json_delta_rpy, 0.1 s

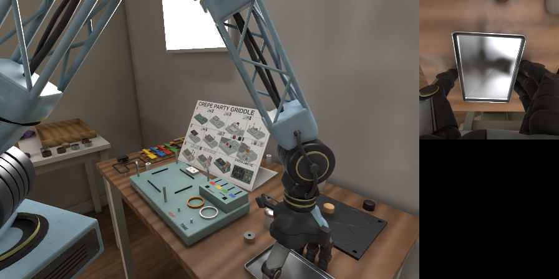R 334 -481 21, 0 -1 -100, 86 -51 1, 129, tips 0 -80 175, 30 72 177, 0 72 177, -30 72 178. Base. Camera -105 -477 484, 87 36 -34, 38 -93 -3

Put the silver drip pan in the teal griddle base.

{"arm": {"grip": 0.77, "thumb": {"thumb_x": 0.0, "thumb_y": 6.5, "thumb_z": 0.9}, "index": {"index_x": 0.0, "index_y": -2.5, "index_z": 0.1}, "middle": {"middle_x": 0.0, "middle_y": -3.5, "middle_z": 0.1}, "ring": {"ring_x": 0.0, "ring_y": -3.3, "ring_z": 0.1}}}
